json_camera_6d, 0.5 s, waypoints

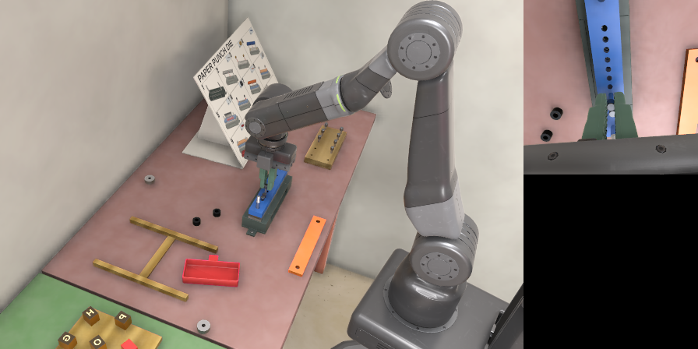R 13 21 1229, -7 76 65, 93 29 -24, 8. Base. Camera 908, 7 -76 -65
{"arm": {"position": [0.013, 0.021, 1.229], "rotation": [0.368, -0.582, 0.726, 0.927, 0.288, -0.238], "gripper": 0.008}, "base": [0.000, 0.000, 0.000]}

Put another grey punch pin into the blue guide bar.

{"arm": {"position": [0.012, 0.032, 1.237], "rotation": [0.368, -0.582, 0.726, 0.927, 0.289, -0.238], "gripper": 0.000}, "base": [0.000, 0.000, 0.000]}
